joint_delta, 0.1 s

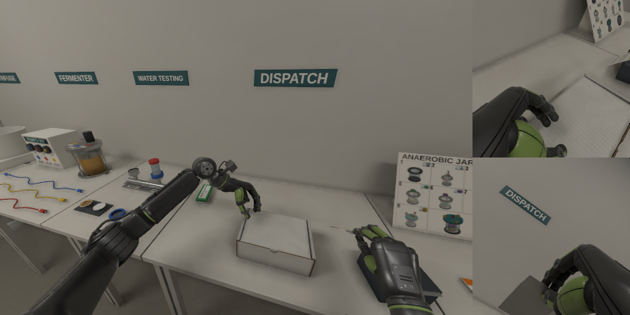R joints 53 68 -87 138 -50 -72 106, 472 -207 974, 91 7 -40, 40 1 92, 0, tips 15 42 123, 23 54 125, 6 53 125, -10 43 56, -22 42 51. L joints 60 34 -43 87 84 -76 24, 531 84 929, -34 -48 -81, -88 47 9, 33, tips 15 -23 125, 23 -71 125, 6 -71 125, -10 -40 66, -21 -39 59. Torso joints 341. Base. Camera 111 23 1341, 87 24 -44, 27 -96 0

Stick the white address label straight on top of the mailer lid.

R514359501486541404389500t501509496i499495498m499496498r500500500l500500500 L498501500501500501499501t500500500i500499500m500500500r500500500l500500500 T501 B500500500
